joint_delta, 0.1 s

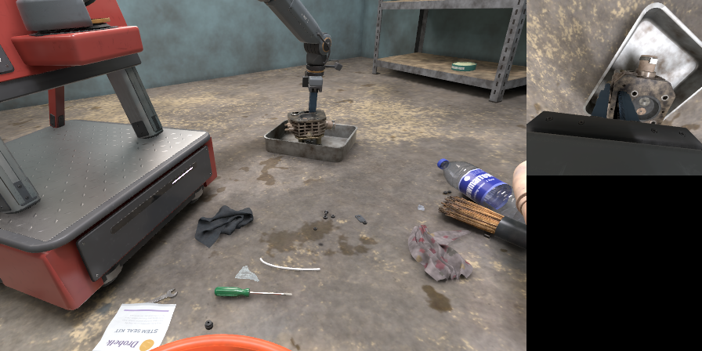R joints -68 83 45 5 54 46, 460 719 90, -8 -1 -100, 33 -95 -2, 20. Torso joints 102. Camera 781 -487 509, -36 80 -47, 92 38 -7

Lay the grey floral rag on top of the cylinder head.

R500493506500502500500
